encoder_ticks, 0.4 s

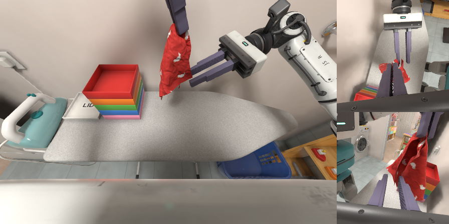R joints 60 46 -45 97 -47 80 115, 412 -66 1131, -27 90 -36, 94 32 9, 27. L joints 115 16 -70 82 -70 97 -173, 437 -27 1251, 14 -35 -93, -93 -38 0, 3. Torso joints 383. Base. Head 0 55. Camera 142 0 1341, 57 0 -82, 0 -100 0
2733,2572,1542,3149,1510,2959,3354,27,3355,2236,1255,2987,1251,3148,84,3,383,0,0,2048,2049,2673

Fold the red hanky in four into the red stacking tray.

2733,2572,1542,3148,1509,2959,3354,27,3355,2236,1255,2987,1251,3148,84,6,383,0,0,2048,2048,2672
